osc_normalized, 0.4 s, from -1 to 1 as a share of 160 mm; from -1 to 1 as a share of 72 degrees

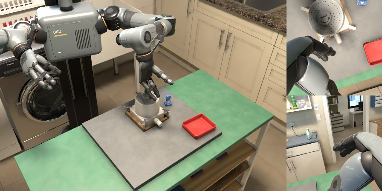R 559 -126 359, 37 67 -64, 93 -29 23, 96, tips 17 -13 122, 29 106 123, 6 107 125, -13 40 67. L 640 261 260, 73 41 -54, 45 30 84, 96, tips 17 13 122, 29 -106 123, 6 -107 125, -13 -40 66. Camera 1435 -116 945, -73 27 -63, 35 94 0

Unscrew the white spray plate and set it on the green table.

[0.000, 0.000, 0.000, 0.000, 0.000, 0.000, -1.00, 0.000, 0.000, 0.000, 0.000, 0.000, 0.000, 0.000, 0.000, 0.000, 0.000, 0.000, 0.000, -0.217, -0.079, -0.277, -0.006, 0.327, -0.116, -1.00, 0.000, 0.000, 0.000, 0.000, 0.000, 0.000, 0.000, 0.000, 0.000, 0.000, 0.000, 0.000]
